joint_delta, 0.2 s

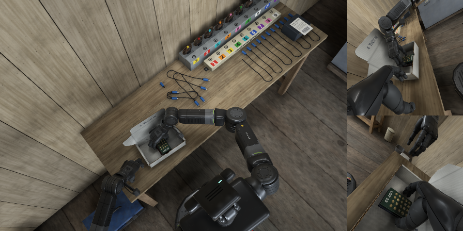R joints 69 22 -76 78 92 -61 -43, 494 11 44, 0 0 -100, 1 100 0, 65, tips 15 6 124, 24 86 126, 6 86 125, -10 41 62, -22 40 56. L joints 55 64 -54 120 84 -62 -11, 404 196 123, 0 0 -100, -50 87 0, 65, tips 14 -6 124, 24 -87 126, 6 -87 125, -10 -40 66, -21 -39 59. Torso joints 286. Base. Camera 14 99 1484, 36 -15 -92, -56 -83 -9

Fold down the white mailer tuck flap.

R515504507513505486514499t500501500i500501500m500500500r500500502l500500502 L500500500500500500500501t500500500i500501500m500501500r500500500l501500500 B500500500
